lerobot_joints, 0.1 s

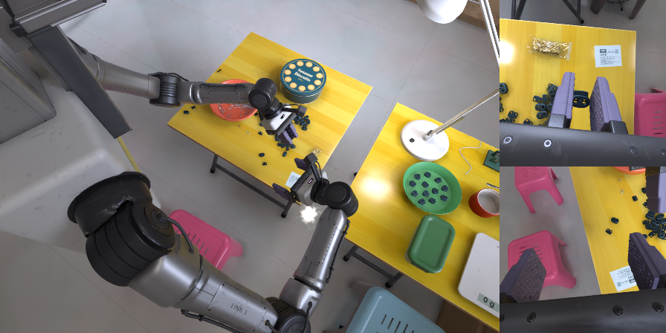R joints 20 44 -30 101 108 -80 -78, 418 -197 738, -22 85 -47, 97 25 0, 94. L joints 34 8 -48 88 48 -68 153, 520 -77 694, 18 -64 -75, -96 -27 0, 21. Torso joints 206. Base. Camera 147 -413 1525, 23 35 -91, 82 -57 -2
{"right_j1.pos": 19.9, "right_j2.pos": 44.1, "right_j3.pos": -30.2, "right_j4.pos": 100.8, "right_j5.pos": 108.0, "right_j6.pos": -79.9, "right_j7.pos": -78.3, "right_grip.pos": 100, "left_j1.pos": 33.8, "left_j2.pos": 8.2, "left_j3.pos": -47.7, "left_j4.pos": 88.2, "left_j5.pos": 48.4, "left_j6.pos": -67.7, "left_j7.pos": 153.2, "left_grip.pos": 22, "t1.pos": 206.3, "forward.pos": 0.0, "left.pos": 0.0, "turn_left.pos": 0.0}

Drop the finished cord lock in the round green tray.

{"right_j1.pos": 19.9, "right_j2.pos": 44.1, "right_j3.pos": -30.1, "right_j4.pos": 100.7, "right_j5.pos": 108.0, "right_j6.pos": -80.0, "right_j7.pos": -78.3, "right_grip.pos": 100, "left_j1.pos": 33.8, "left_j2.pos": 8.1, "left_j3.pos": -47.7, "left_j4.pos": 88.1, "left_j5.pos": 48.4, "left_j6.pos": -67.7, "left_j7.pos": 153.2, "left_grip.pos": 0, "t1.pos": 206.4, "forward.pos": 0.5, "left.pos": -0.2, "turn_left.pos": -0.2}
